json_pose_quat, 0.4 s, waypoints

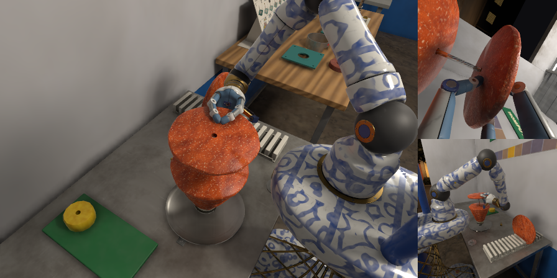R 386 105 327, -27 95 11, 4 -11 99, 5, tips 0 -16 145, 6 6 144, -4 6 145. Base. Camera 173 558 767, 33 -62 -71, -85 -53 7
{"arm": {"position": [0.386, 0.105, 0.327], "rotation": [0.106, 0.091, -0.659, -0.739], "gripper": 0.005, "thumb": [0.000, -0.016, 0.145], "index": [0.006, 0.006, 0.144], "middle": [-0.004, 0.006, 0.145]}, "base": [0.000, 0.000, 0.000]}

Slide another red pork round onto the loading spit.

{"arm": {"position": [0.386, 0.106, 0.324], "rotation": [0.098, 0.098, -0.721, -0.679], "gripper": 0.014, "thumb": [0.000, 0.005, 0.133], "index": [-0.015, -0.009, 0.125], "middle": [0.018, -0.011, 0.124]}}
